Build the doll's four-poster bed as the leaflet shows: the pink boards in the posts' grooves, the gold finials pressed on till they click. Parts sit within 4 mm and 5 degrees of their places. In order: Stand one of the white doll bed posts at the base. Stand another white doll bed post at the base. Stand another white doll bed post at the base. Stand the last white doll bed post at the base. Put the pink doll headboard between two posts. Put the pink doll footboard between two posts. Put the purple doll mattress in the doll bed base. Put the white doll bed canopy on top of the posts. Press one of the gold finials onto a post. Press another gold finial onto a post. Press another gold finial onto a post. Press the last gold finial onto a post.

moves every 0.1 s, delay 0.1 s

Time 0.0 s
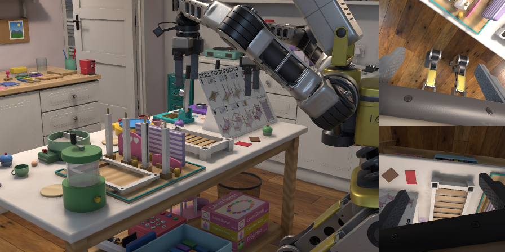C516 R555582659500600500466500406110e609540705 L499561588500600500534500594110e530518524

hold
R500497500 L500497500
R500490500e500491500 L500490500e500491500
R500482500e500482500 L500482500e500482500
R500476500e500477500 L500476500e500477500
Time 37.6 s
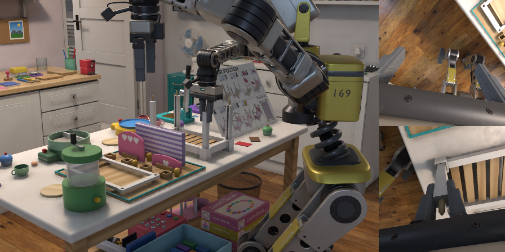C516 R515608652499600500423499564017e554547712 L476546528500600500511500599110e530510485

hold
R500500500
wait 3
R500500500500500500518
hold
hold
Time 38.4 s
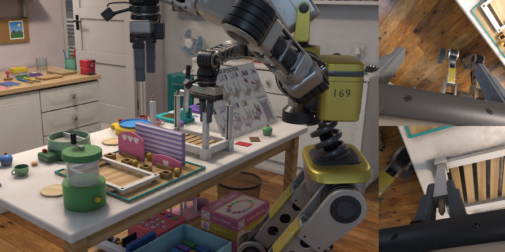C516 R515608652499600500423499564035e554547712 L476546528500600500511500599110e530510485

hold
R500495500
R500483500
R498471500500501500500
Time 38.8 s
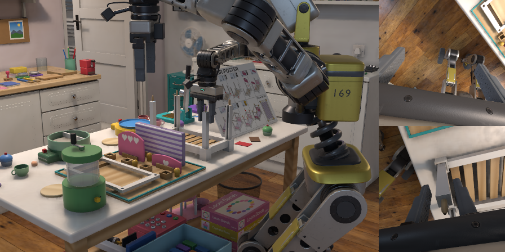C516 R515605652499600500423499564035e555546712 L476546528500600500511500599110e530510485

R495463500500503500500
R488464500499508500500
R476478499499516501500
R464493499499523502500
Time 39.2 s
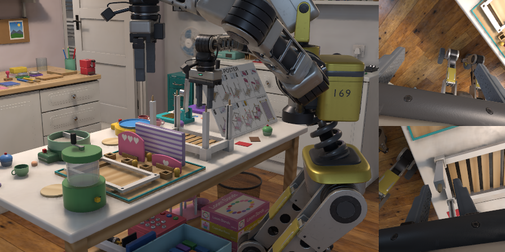C516 R509591652498600499432499573035e552542711 L476546528500600500511500599110e530510485

R458505500499527502500e479495489
R456511501499529503500e478499488
R456514501500529503500e476502486
R456516500500529503500
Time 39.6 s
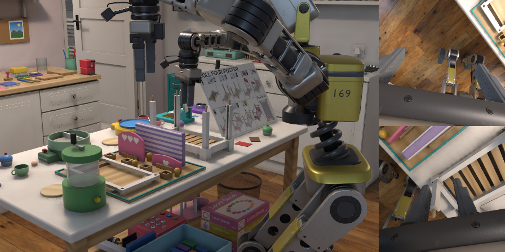C516 R493594652495600499463499593035e542541706 L476546528500600500511500599110e530510485

R456516501501529504500
R456515501501529504500
R456515501500529504500
R455516501500529504500
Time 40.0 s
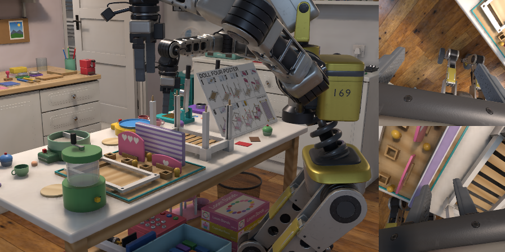C516 R474600652492600503505498600035e531544697 L476546528500600500511500599110e530510485

R456516501500529504500
R457517501500528504500
R459519501500527503500
R465522501501523503500
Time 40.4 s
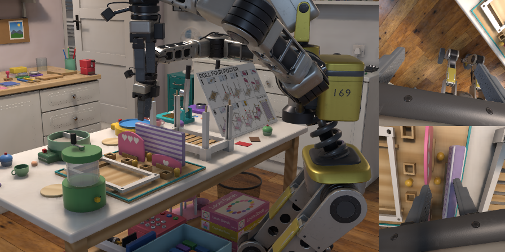C516 R456607652489599507546499589035e521548686 L476546528500600500511500599110e530510485

R477521501501516502500
R487517501500509502500
hold
hold
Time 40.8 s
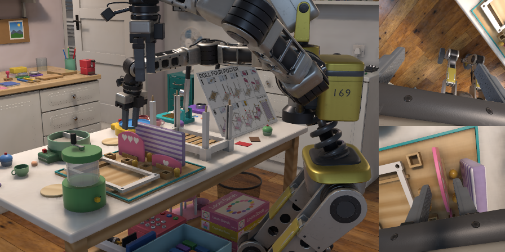C516 R447615653489599509564500577035e517551679 L476546528500600500511500599110e530510485

R500500500
hold
R500505500
R500515500
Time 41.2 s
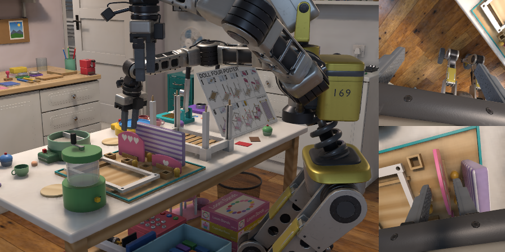C516 R447615653488599509564500577035e517552679 L476546528500600500511500599110e530510485

R500522500
R500523500
R500517500
R500509500
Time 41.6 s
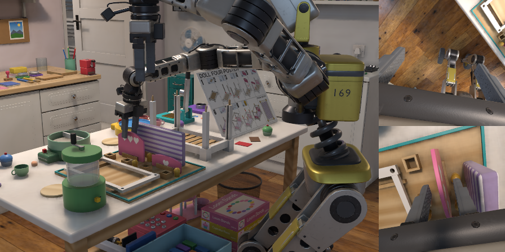C516 R447624653489599509564500577035e517556678 L476546528500600500511500599110e530510485

hold
hold
R500500499500500500465
hold
R500500500
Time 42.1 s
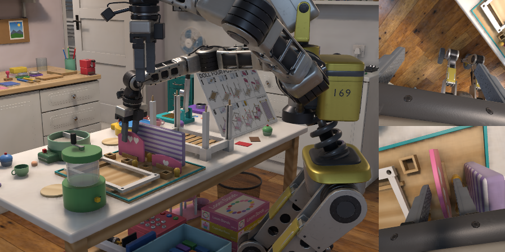C516 R447625652488599509563500577021e517556678 L476546528500600500511500599110e530510485

hold
R500499500
R500490500
R500476500
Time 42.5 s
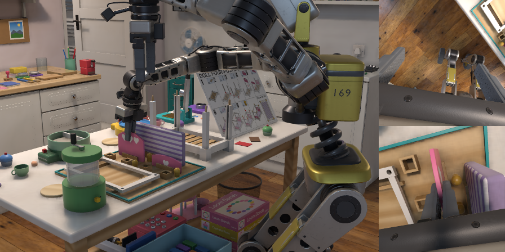C516 R447625652488599509563500577005e517556678 L476546528500600500511500599110e530510485

R501462501500499500500e501478505
R502453503501497499500
R503449506500495499500
R505449509500492500500
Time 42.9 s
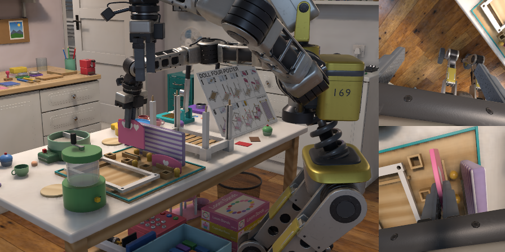C516 R447607653488599510561499579005e518546681 L476546528500600500511500599110e530510485

R509455518500486500500
R513462525500479500500
R515470531500474499500
R517476532500472499500
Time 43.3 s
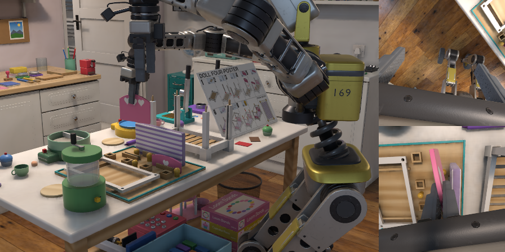C516 R452589662486599506540500592005e526539690 L476546528500600500511500599110e530510485

R517479533500472500500
R517479533500472500500
R518479533500471500500
R518480533500471500500
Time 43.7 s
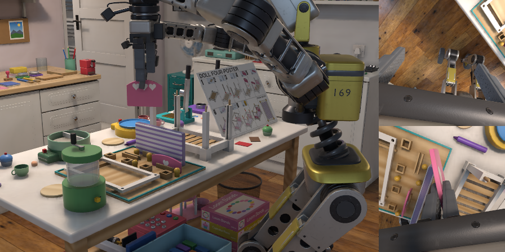C516 R459580676485599500499500600005e536537700 L476546528500600500511500599110e530510484

R518483533500472499500
R518485533500472499500
R518489533500471500500
R518493533500471500500
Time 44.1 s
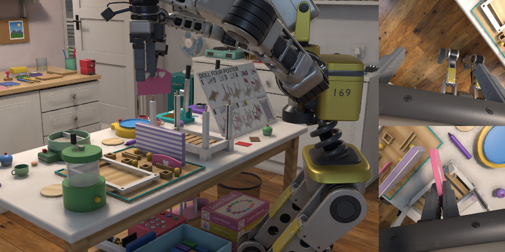C516 R467572690487599494457500591005e544537706 L476546528500600500511500599110e530510484

R517498531500473500500
R515502528500476500500
R511508520501483500500
R507514512501490500500
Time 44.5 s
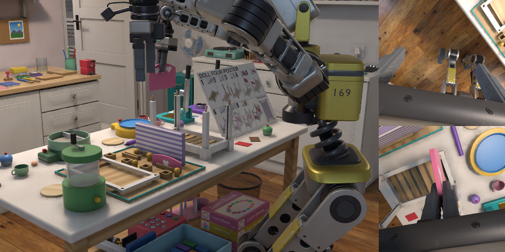C516 R474572703490599489427500569005e549539709 L476546528500600500511500599110e530510484

R503512505500495500500
hold
hold
hold
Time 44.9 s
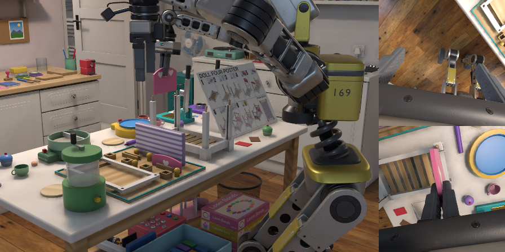C516 R475576705490599488423500564005e550540710 L476546528500600500511500599110e530510484

R500503500
R500507500501500499500
R500510501
R500511500500500500500
R500510500
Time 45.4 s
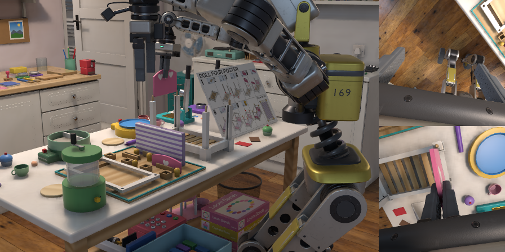C516 R475579706491599489423500564005e550542710 L476546528500600500511500599110e530510485

R500508500
R500507500
R500508500
R500512500
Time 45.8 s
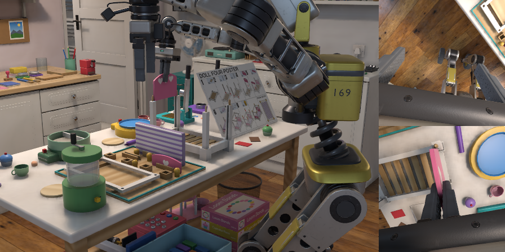C516 R475583705491599489423500564005e551543710 L476546528500600500511500599110e530510485

R500518500
R500527500
R500535501e505508502
R500545501e504511502
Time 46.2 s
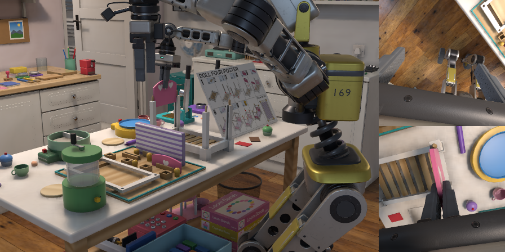C516 R475594706491599489423500564005e552546711 L476546528500600500511500599110e530510485

R500549500e502513501
R501540500
R500526499
R500517500
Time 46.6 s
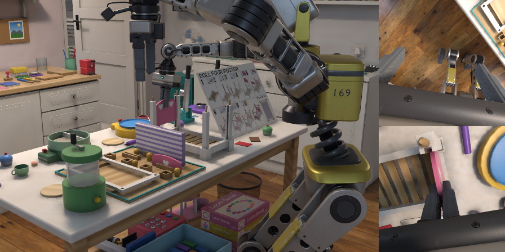C516 R475610706491599489423500564005e552551711 L476546528500600500511500599110e530510485

R500512500
R500508500
R500504500
hold
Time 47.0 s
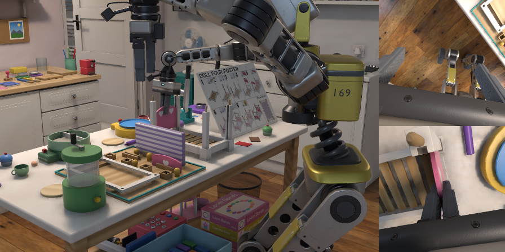C516 R475615706491599489423500564005e552552711 L476546528500600500511500599110e530510485

hold
R500501500500500500530
hold
hold
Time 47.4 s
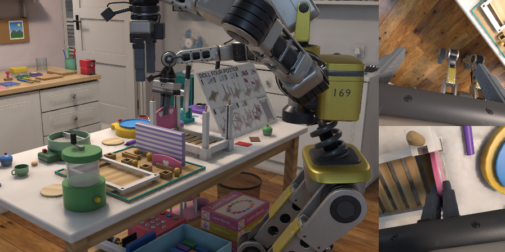C516 R475615706490599489423500564026e552552711 L476546528500600500511500599110e530510485

hold
R500492499
R500480499
R504471496501503500500
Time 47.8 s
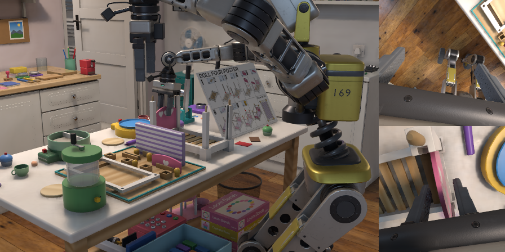C516 R475613705491599489423500564035e552551711 L476546528500600500511500599110e530510485

R509470489501507499500
R515477477501513499500
R520491464501521498500
R517501455500526498500
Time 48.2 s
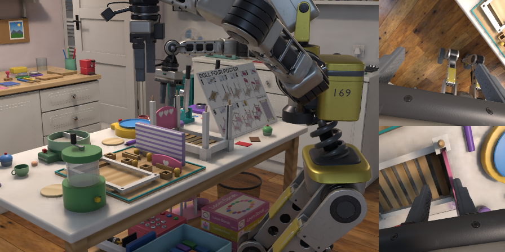C516 R481602696490599493437499578035e557548714 L476546528500600500511500599110e530510485

R508505451500528497500
R500505449500529497500e480497492
R496505449500530497500e473494488
R495503449499530497500e471496486
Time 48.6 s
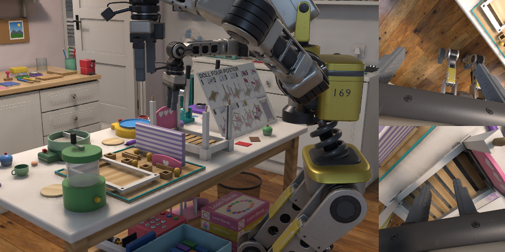C516 R483604677491600497469501595035e550547711 L476546528500600500511500599110e530510485

R496503449499529497500
R496504449500529497500
R496504449500529497500
R495504448499529497500
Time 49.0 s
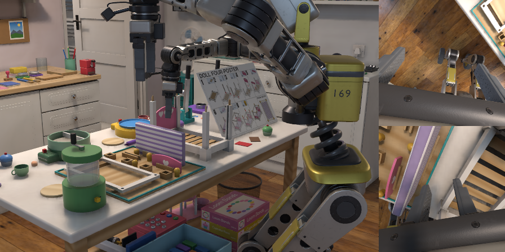C516 R481606655495600500512501599035e536547702 L476546528500600500511500599110e530511485

R496504448499530497500
R496509452500528497500
R497517459500524498500
R498528470500517499500
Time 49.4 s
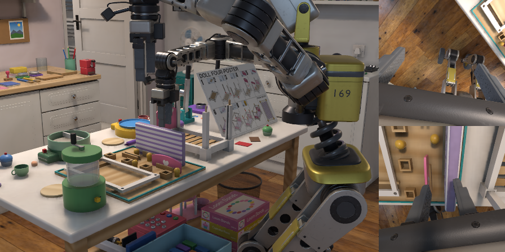C516 R479609634499600501551500586035e523549688 L476546528500600500511500599110e530511485

R498539483499510499500e490515486
R499540492499505500500
R500531496500503500500
R500518498
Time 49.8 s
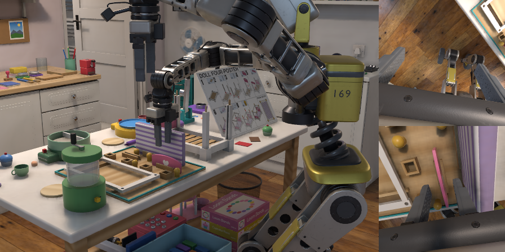C516 R479624627500600500563499578035e520555683 L476546528500600500511500599110e530511485

R500507499
hold
hold
R499506500
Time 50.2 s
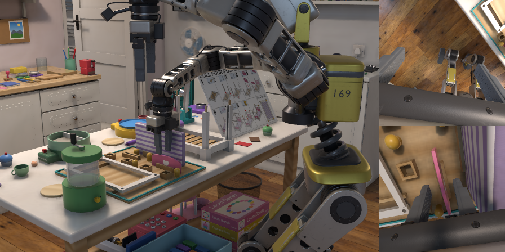C516 R479627626500600501563499577035e520556683 L476546528500600500511500599110e530511485

R499512500500500501500
R500514500
R500511500
R500506500
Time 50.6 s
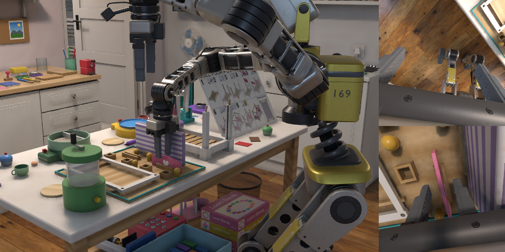C516 R479632626500600501564500577035e520559682 L476546528500600500511500599110e530511485

hold
hold
hold
R500500500500500500465
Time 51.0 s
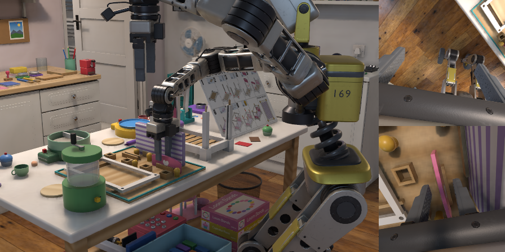C516 R479633626500600501563500577033e520559682 L476546528500600500511500599110e530511485

hold
hold
hold
R500493499
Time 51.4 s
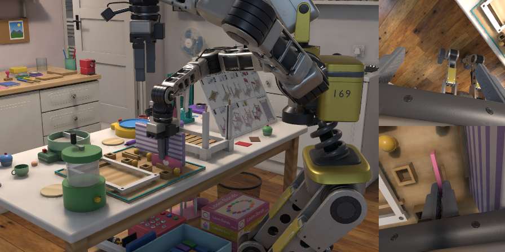C516 R479633626500600501564500577005e520559682 L476546528500600500511500599110e530511485

R500481499
R501467501500499500500
R502456502500497500500
R505450505500494500500
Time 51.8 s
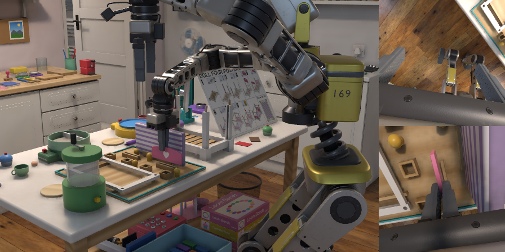C516 R479620627499600501562500578005e520553684 L476546528500600500511500599110e530511485

R509449507500491500500
R514452511500486499500
R520456515500481499500
R524460519500477499500
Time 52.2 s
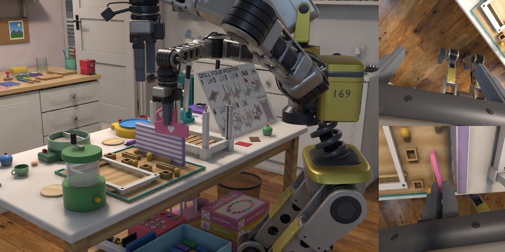C516 R485599631499600501545500589005e526544691 L476546528500600500511500599110e530511485

R527465522500474499500
R528468523500472499500e526487523
R529471522500472500500e527487521
R529476522500472500500e527494520
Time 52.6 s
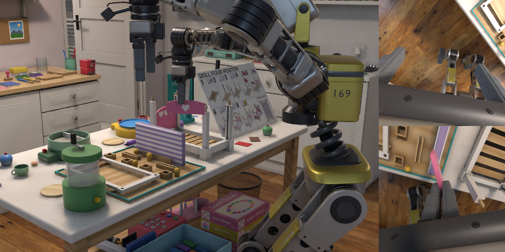C516 R498583642499600500501500600005e536538701 L476546528500600500511500599110e530510485

R528484523500471499500e528501520
R528491523500471499500e529502518
R528495523501472499500
R529496523501472499500
